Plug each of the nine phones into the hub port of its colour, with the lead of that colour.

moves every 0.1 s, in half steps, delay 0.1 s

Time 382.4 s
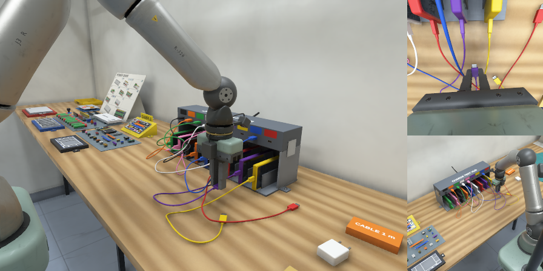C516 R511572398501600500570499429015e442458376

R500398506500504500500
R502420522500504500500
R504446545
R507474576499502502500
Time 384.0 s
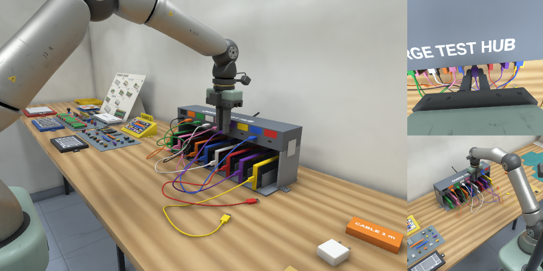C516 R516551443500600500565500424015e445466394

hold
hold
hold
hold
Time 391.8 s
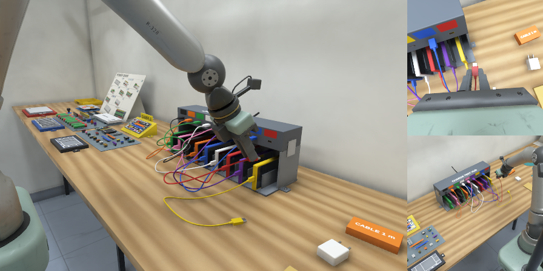C516 R531552398547585525548500412015e434451361

R525466546502474501500
R535490560500478500500
R538508564500484500500
R532518551501490498500
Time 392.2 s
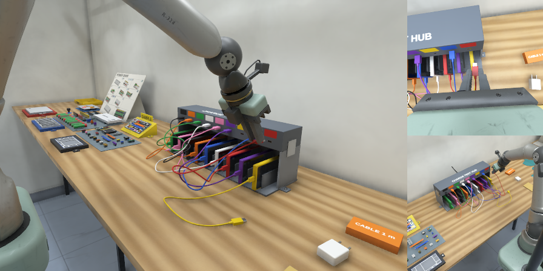C516 R536546409541585533563500422015e437453358

R523522528
R511514511
hold
hold
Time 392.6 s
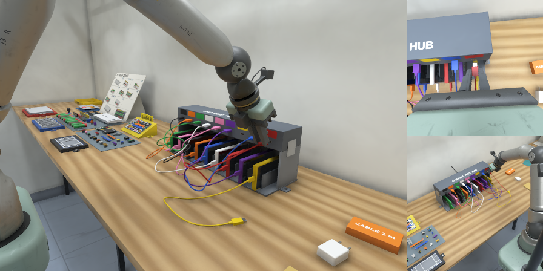C516 R541550414540585535565500424015e444457361

hold
hold
R505500504
R510500508
R512500509
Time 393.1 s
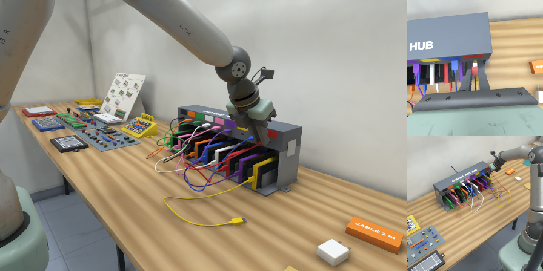C516 R541549415541585535565500424015e445457361

R510500508
R511500511
R511500511
R517500513
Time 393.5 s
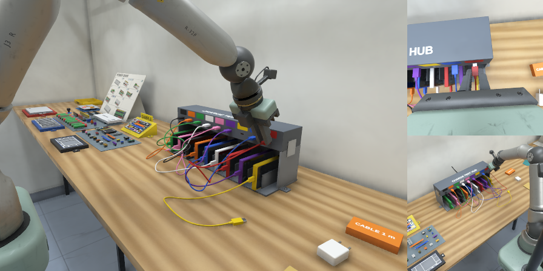C516 R543550417540585534565500424015e447458363

R517500513
R515500512
R512500509
hold
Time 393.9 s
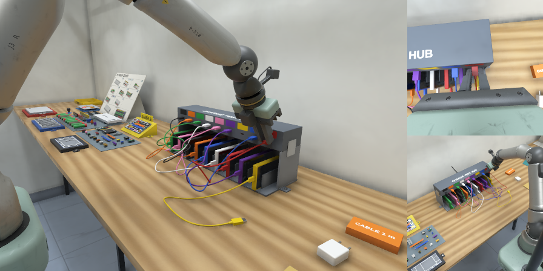C516 R544550417539586534565500424015e448459363

hold
R507500505
R501500503501500496510
R500500500501500498508
hold
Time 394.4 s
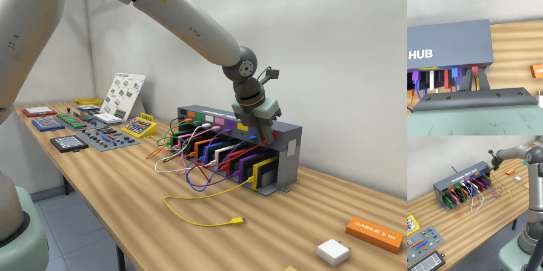C516 R544550417540585534565500424025e448459363

R500500500
hold
hold
R493484491
R483470476499502502500
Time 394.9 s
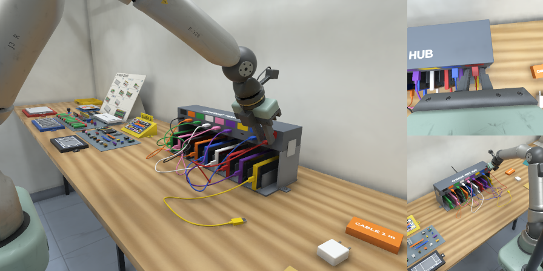C516 R544548417540585534565500424023e447458363

R473476453495506509500
R467494436489512517500
R462504426486516525500
R458504424483518528500
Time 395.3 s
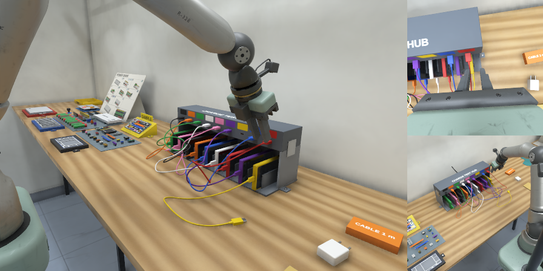C516 R538546406534590527560501420023e442455361

R459504422482518530500
R457502423482518530500
R457502423482518530500
R458502426482518530500
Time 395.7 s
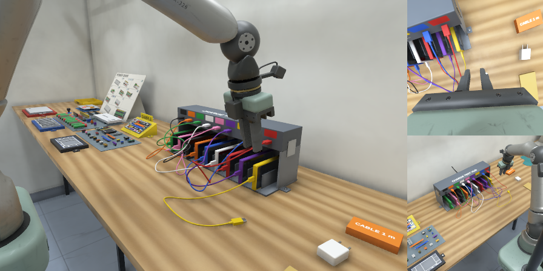C516 R529546389517598512548502412023e438453361

R464502433484516524500
R471500448488512519500
R483500472493506512500
R497500492
